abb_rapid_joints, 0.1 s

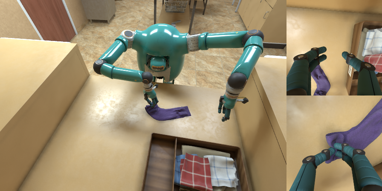R joints 95 40 -74 110 83 -80 25, 409 6 50, 6 13 -99, 43 89 14, 0, tips 0 -6 142, 12 7 145, -12 8 145. L joints 129 90 -118 98 -75 74 27, 491 418 162, 13 7 -99, 99 -1 13, 39, tips 0 29 146, 12 -28 147, -12 -28 147. Torso joints 458. Base. Camera 1010 120 878, -62 -17 -77, -22 98 -5
T_ROB_R: MoveAbsJ [95.0,40.1,-74.2,109.6,83.3,-80.2,25.4], vmax, fine, tool0;
T_ROB_R: g_MoveTo 0.0;
T_ROB_R: Set_thumb [0.0,-5.7,142.0];
T_ROB_R: Set_index [11.5,6.9,144.7];
T_ROB_R: Set_middle [-11.5,8.3,145.1];
T_ROB_L: MoveAbsJ [129.1,90.2,-117.6,97.9,-75.2,73.7,26.7], vmax, fine, tool0;
T_ROB_L: g_MoveTo 39.3;
T_ROB_L: Set_thumb [0.0,28.7,145.6];
T_ROB_L: Set_index [11.5,-27.8,146.7];
T_ROB_L: Set_middle [-11.5,-27.6,146.9];
Set_torso [458.4];
Set_base [0.0,0.0,0.0];

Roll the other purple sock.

T_ROB_R: MoveAbsJ [98.1,35.7,-74.7,103.2,87.6,-84.5,21.3], vmax, fine, tool0;
T_ROB_R: g_MoveTo 0.4;
T_ROB_R: Set_thumb [0.0,9.2,133.8];
T_ROB_R: Set_index [11.5,-5.4,139.2];
T_ROB_R: Set_middle [-11.5,-5.7,138.1];
T_ROB_L: g_MoveTo 39.6;
T_ROB_L: Set_thumb [0.0,28.2,145.5];
T_ROB_L: Set_index [11.5,-28.2,146.7];
T_ROB_L: Set_middle [-11.5,-27.0,146.9];
Set_base [-0.1,0.0,0.0];
